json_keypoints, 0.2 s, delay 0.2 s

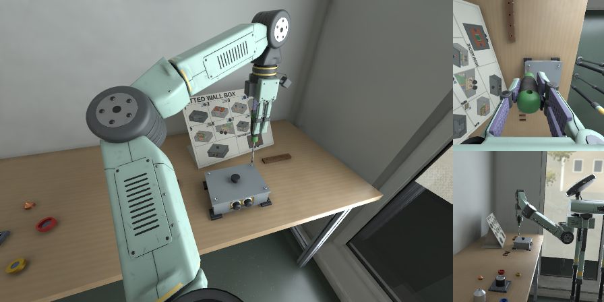R 658 -243 243, 0 0 -100, -100 0 0, 31. Base. Head -16 37. Camera 240 -23 490, 77 -21 -61, -27 -96 0
{"arm": {"points": [657.7, -243.0, 363.1, 683.3, -243.2, 243.2, 632.8, -243.0, 243.1]}, "base": [0.0, 0.0, 0.000], "head": [-0.272, 0.652]}

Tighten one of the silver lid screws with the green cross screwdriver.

{"arm": {"points": [657.8, -244.1, 365.5, 663.6, -235.7, 245.5, 652.2, -252.1, 245.4]}, "base": [0.0, -0.1, 0.000], "head": [-0.271, 0.652]}
